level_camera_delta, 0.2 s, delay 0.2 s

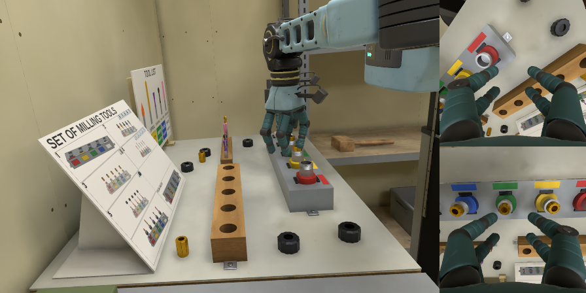R 175 212 889, -1 100 0, -5 0 -100, 44, tips 19 -30 131, 19 30 131, -19 30 131, -19 -30 131. L 129 214 670, -1 100 1, -69 0 -73, 42, tips 19 29 131, 19 -29 131, -19 -29 131, -19 29 131. Base. Camera 376, -3 29 96, 100 9 0

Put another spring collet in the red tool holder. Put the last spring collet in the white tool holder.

R387522570501511508499t500500500i500500500m500500500r500500500 L401529445504468506502t500500500i500498500m500499500r500501500 B500500500
